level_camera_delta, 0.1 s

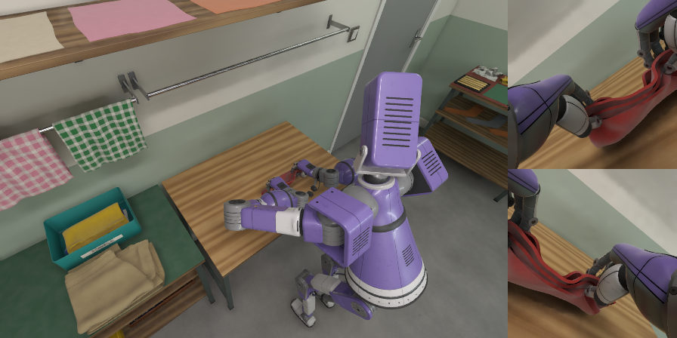R 236 972 824, -27 89 36, -55 -45 71, 1, tips 18 43 122, 27 60 126, 4 59 126, -13 53 122. L 118 973 725, -25 89 37, 49 45 -75, 1, tips 21 -42 122, 24 -59 126, 5 -57 125, -12 -52 122. Base. Camera 1052, 2 75 66, 100 -2 0

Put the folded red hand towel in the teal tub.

R497492503500500500499t502531483i492478490m501487494r500500500 L498493503500500500499t499471484i496522490m500512494r500500500 B500500500
